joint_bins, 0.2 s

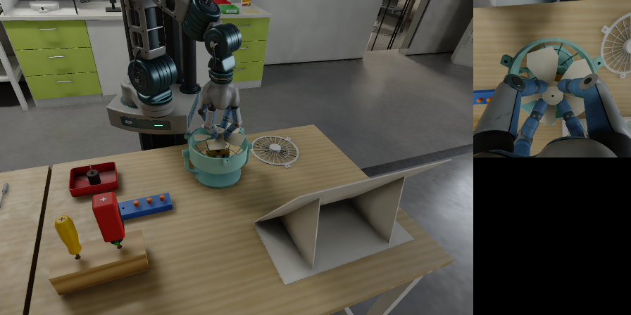R joints -37 -24 -10 128 -2 62 -4, 312 326 177, -2 0 -100, 39 92 -1, 30, tips 0 -24 157, 26 0 157, 0 25 157, -24 0 157. Torso joints 567. Base. Camera 1036 395 654, -78 -1 -62, -7 99 8

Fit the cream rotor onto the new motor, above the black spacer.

130 131 136 128 122 125 129 24 128 128 128 128 128 128 128 128 128 128 128 128 128 128 128 128
